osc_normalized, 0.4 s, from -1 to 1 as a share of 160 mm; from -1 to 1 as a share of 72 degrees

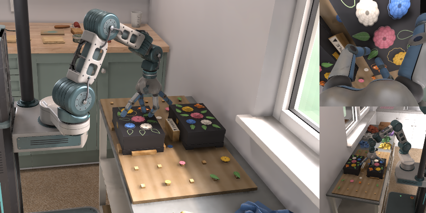R 431 32 119, 0 -1 -100, -39 92 -1, 25, tips 0 -22 158, 123 0 138, 0 22 157, -124 0 138. Base. Camera 45 -1431 837, 26 87 -42, 96 -26 7

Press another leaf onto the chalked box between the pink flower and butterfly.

[0.042, -0.093, 0.021, -0.021, -0.008, 0.001, 0.69, 0.000, 0.000, 0.000, 0.000, 0.000, 0.000, 0.000, 0.000, 0.000, 0.000, 0.000, 0.000, 0.000, 0.000, 0.000]
